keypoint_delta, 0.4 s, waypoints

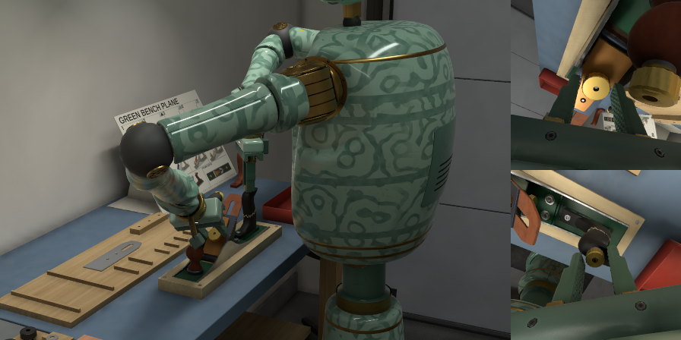R -15 582 1753, -1 100 0, -21 0 98, 28. L -94 647 1599, 33 69 64, -94 23 23, 38. Base. Camera 1616, 0 30 95, 100 0 0

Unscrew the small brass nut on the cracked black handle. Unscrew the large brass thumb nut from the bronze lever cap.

R500500500456499512542500488 L500499499521465528475540470 B500500500
